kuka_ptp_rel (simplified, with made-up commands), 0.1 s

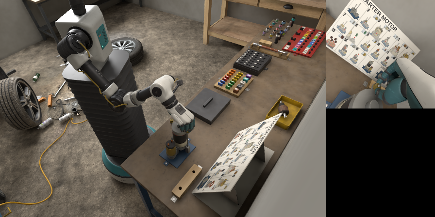R joints 32 11 94 -9 -86 21, 577 -356 200, 8 -9 -99, 89 -45 12, 0, tips 12 36 124, 17 58 125, 7 43 69, -10 40 61, -21 40 55. Torso joints 441. Base. Camera 684 -927 970, -23 64 -73, 97 24 -10

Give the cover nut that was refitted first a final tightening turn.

PTP_REL {A1 1.80, A2 -2.04, A3 -3.92, A4 -6.79, A5 -1.58, A6 7.05}
SET_middle({middle_x 0.0, middle_y 0.0, middle_z -0.9})
SET_ring({ring_x 0.1, ring_y 0.4, ring_z -1.5})
SET_little({little_x -0.4, little_y -0.2, little_z -1.0})
